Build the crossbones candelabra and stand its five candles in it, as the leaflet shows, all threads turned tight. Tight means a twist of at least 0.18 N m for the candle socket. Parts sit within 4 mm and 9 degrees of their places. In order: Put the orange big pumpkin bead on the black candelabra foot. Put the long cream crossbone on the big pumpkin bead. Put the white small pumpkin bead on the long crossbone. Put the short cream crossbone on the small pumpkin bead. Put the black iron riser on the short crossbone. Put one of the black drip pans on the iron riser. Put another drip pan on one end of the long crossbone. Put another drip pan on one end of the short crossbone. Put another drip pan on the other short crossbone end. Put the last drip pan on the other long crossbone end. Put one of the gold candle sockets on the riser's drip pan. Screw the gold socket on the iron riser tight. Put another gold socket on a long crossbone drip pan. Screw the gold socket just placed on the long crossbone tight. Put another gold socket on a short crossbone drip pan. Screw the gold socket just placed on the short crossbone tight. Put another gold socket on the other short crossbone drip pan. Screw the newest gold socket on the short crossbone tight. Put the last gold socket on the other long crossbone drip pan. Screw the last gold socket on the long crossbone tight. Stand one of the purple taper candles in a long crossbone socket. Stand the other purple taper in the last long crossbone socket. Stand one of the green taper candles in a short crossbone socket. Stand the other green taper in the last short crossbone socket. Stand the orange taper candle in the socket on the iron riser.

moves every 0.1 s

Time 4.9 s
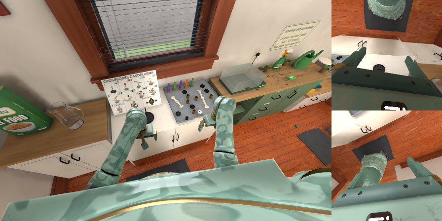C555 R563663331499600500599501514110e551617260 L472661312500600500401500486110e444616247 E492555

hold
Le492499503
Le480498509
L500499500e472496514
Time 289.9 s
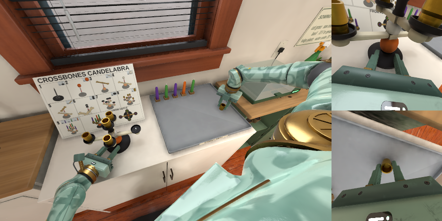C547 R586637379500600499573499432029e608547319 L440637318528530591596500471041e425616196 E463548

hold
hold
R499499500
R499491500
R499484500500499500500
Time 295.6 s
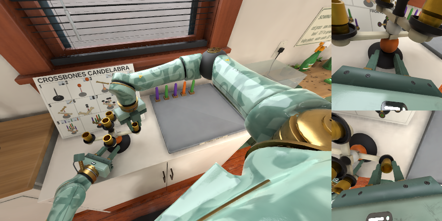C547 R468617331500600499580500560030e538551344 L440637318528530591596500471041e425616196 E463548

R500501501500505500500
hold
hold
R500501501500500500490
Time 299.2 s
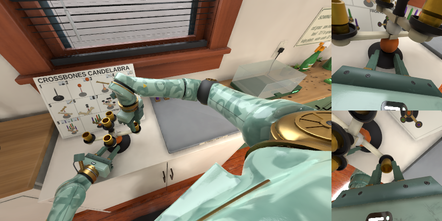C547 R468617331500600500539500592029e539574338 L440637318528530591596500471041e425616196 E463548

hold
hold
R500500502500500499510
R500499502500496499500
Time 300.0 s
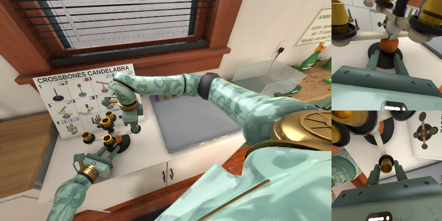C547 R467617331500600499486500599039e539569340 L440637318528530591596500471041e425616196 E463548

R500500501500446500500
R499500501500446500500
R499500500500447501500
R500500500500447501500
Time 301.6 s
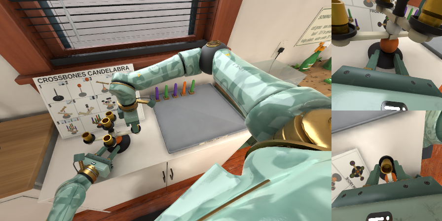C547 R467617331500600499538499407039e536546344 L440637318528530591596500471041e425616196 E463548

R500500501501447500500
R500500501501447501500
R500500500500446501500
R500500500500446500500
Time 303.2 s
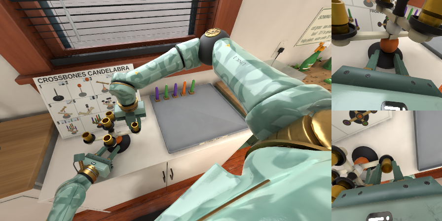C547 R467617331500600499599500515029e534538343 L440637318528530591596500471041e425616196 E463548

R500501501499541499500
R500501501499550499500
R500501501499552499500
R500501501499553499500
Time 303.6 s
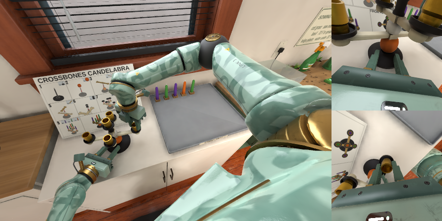C547 R467617331500600499582499443029e535541344 L440637318528530591596500471041e425616196 E463548

R500501501500553499500
R500501501500552499500
R500501501499552499500
R500501501499552500500
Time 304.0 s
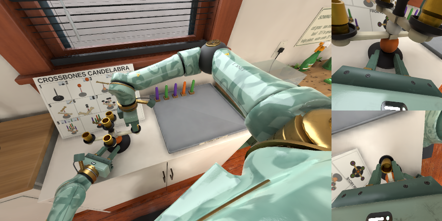C547 R467617331500600500517500401029e536546344 L440637318528530591596500471041e425616196 E463548

R501501501499552500500
R501501501499553499500
R501500501499553499500
R501500501499552499500
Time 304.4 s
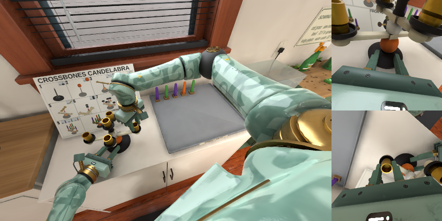C547 R467617331500600500441500419029e537550344 L440637318528530591596500471041e425616196 E463548

R501500501498552500500
R501500501499552500500e504516499
R501500501499552500500
R501500501499553500500
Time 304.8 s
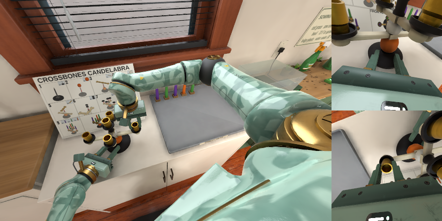C547 R468617331500600500401500485029e539556343 L440636318528530591596500471041e425616196 E463548

R501500501499553500500
R501500501499552500500
R501500501499552499500
R501500501499552499500
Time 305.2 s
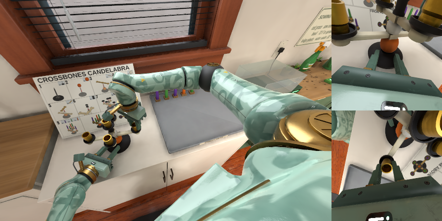C547 R468617331500600500420500561029e539561342 L440637318528530591596500471041e425616196 E463548

R500500501499552500500
R500500501499552500500
R501500502499552499500
R501500502499553499500
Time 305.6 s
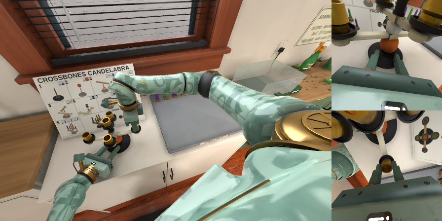C547 R468617331500600500487501599029e539567340 L440637318528530591596500471041e425616196 E463548

R500500502499549500500
R500500502499530500500
R500500502500511500500
hold
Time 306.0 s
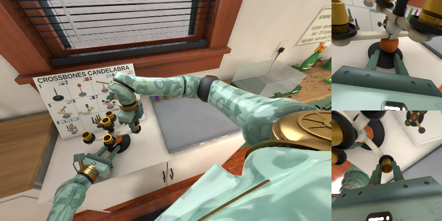C547 R468617331500600499525500597029e539571339 L440637318528530591596500471041e425616196 E463548

hold
R500500502500499500510
hold
hold
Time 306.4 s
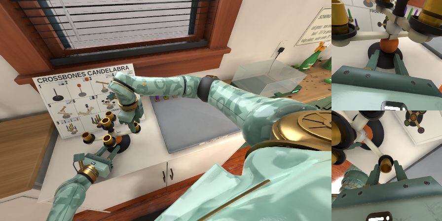C547 R468617331500600499525501597039e539571339 L440636318528530591596500471041e425616196 E463548

hold
R499500501500496500500
R499501501500477500500
R499501500500456500500
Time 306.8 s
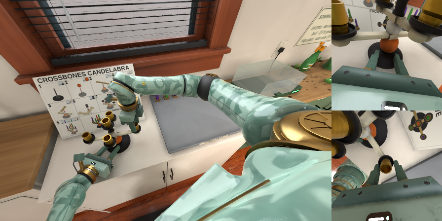C547 R467617331500600499501501600039e539570339 L440636318528530591596500471041e425616196 E463548

R500500500500447500500
R500500501500446501500
R500500501500446501500
R500500500501446501500
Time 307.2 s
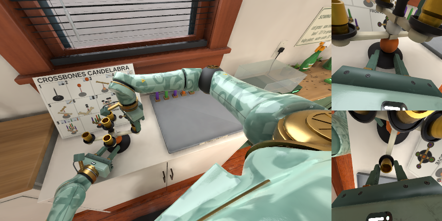C547 R468617331500600499427501568039e539563342 L440637318528530591596500471041e425616196 E463548

R499500500501446501500
R499500500500445500500
R500500501500445500500
R500500501501446501500
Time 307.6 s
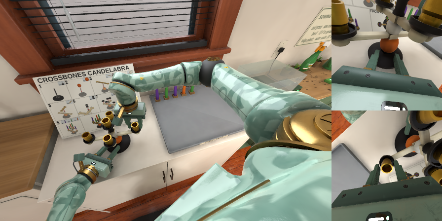C547 R468617331500600499400500502039e538557343 L440637318528530591596500471041e425616196 E463548

R500500500501446501500
R500500500500446500500
R499500500500446500500
R499500501500446501500
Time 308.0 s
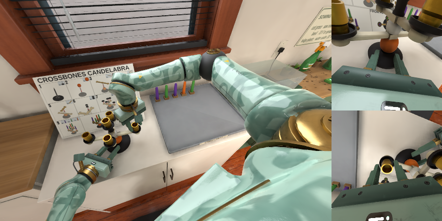C547 R467617331500600499438500421039e538551344 L440637318528530591596500471041e425616196 E463548

R500500501500446501500
R500500501501446501500
R499500500501445501500
R499500500500445500500
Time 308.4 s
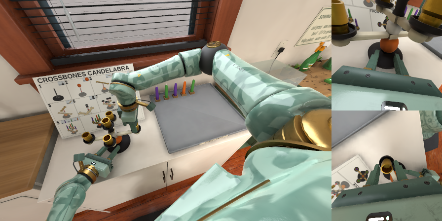C547 R467617331500600500506500400039e537546344 L440637318528530591596500471041e425616196 E463548

R500500501500446500500
R500500501500446501500
R500500500500446501500
R500500500501446501500
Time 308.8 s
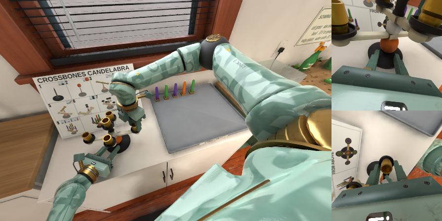C547 R468617331500600499578499437039e536542344 L440637318528530591596500471041e425616196 E463548

R500500501501445501500
R500501500500445500500
R499500501500446500500
R499500501501450500500
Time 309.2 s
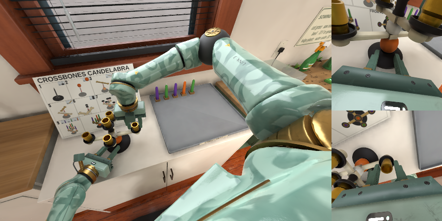C547 R467617331500600499597500524039e534538343 L440637318528530591596500471041e425616196 E463548

R500500501500469500500
R500500500500489500500
hold
hold
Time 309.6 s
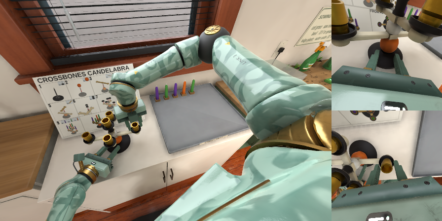C547 R467617331500600500591500542039e534537343 L440637318528530591596500471041e425616196 E463548

R500501501500500500461
hold
hold
hold
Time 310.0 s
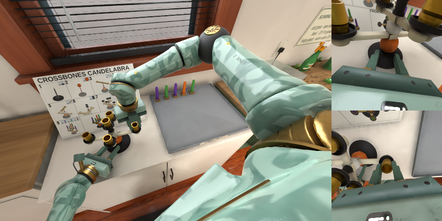C547 R468617331500600500591500542029e534537343 L440637318528530591596500471041e425616196 E463548

R500501501499504500500
R500501501499523500500
R500501501499544500500
R500501501499553499500
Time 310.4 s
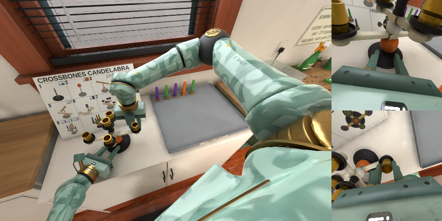C547 R468617331500600499600500509029e534538344 L440637318528530591596500471041e425616196 E463548

R500500501499554499500
R500500501499554499500
R500500501499554499500
R500500501499554499500
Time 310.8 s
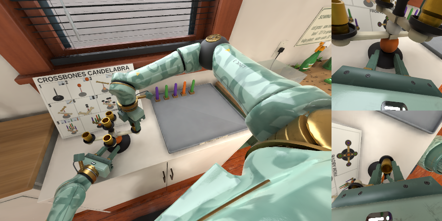C547 R467617331500600499567499426029e536542344 L440637318528530591596500471041e425616196 E463548

R500500501499554499500
R500500501499554499500
R500500501499554499500e503514500
R500500501499555499500
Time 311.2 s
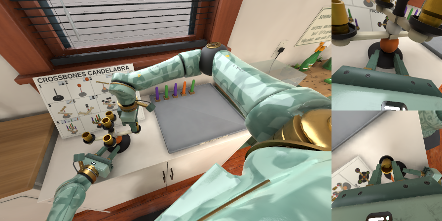C547 R467617331500600500491500400029e537547344 L440636318528530591596500471041e425616196 E463548

R500500501499555499500
R500500501499554499500
R500500501499554500500
R500500501499554500500
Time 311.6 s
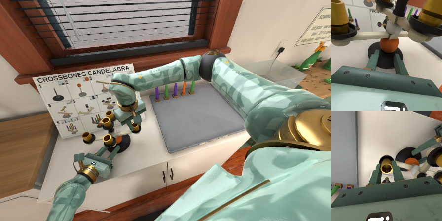C547 R467617331500600500427500431029e538552344 L440636318528530591596500471041e425616196 E463548

R500500501498554500500
R500500501498554500500
R500500501499554500500
R500500501499554500500
